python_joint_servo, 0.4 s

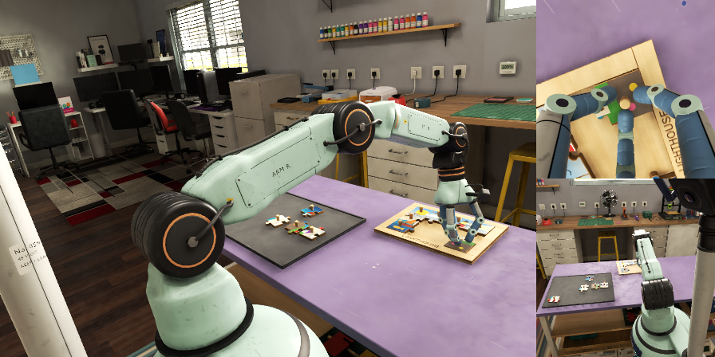R joints 102 73 42 -6 73 -134, -231 -642 853, -21 17 -96, 82 56 -9, 21, tips 0 -19 147, 16 9 146, -16 9 146. Torso joints 270. Base. Camera -530 262 1379, 69 -64 -34, -71 -69 -13
arm.servo_j([1.781, 1.279, 0.729, -0.113, 1.282, -2.342])
arm.gripper.move(0.021)
arm.move_thumb(0.000, -0.019, 0.147)
arm.move_index(0.016, 0.009, 0.146)
arm.move_middle(-0.016, 0.009, 0.146)
torso.move(0.270)
base.move(0.000, 0.000, 0.000)

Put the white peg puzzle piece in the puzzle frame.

arm.servo_j([1.763, 1.163, 0.865, -0.103, 1.259, -2.191])
arm.gripper.move(0.023)
arm.move_middle(-0.018, 0.010, 0.147)
